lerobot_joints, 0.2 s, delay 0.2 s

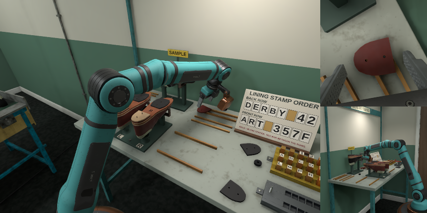R joints 32 24 80 21 77 84, 801 -374 66, 18 29 -94, 86 -52 0, 87. Camera -123 -499 611, 78 34 -52, 36 -93 -7
{"j1.pos": 32.1, "j2.pos": 23.6, "j3.pos": 80.2, "j4.pos": 20.8, "j5.pos": 77.1, "j6.pos": 84.0, "grip.pos": 79}

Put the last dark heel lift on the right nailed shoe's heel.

{"j1.pos": 31.6, "j2.pos": 23.8, "j3.pos": 83.4, "j4.pos": 21.1, "j5.pos": 73.7, "j6.pos": 83.2, "grip.pos": 79}
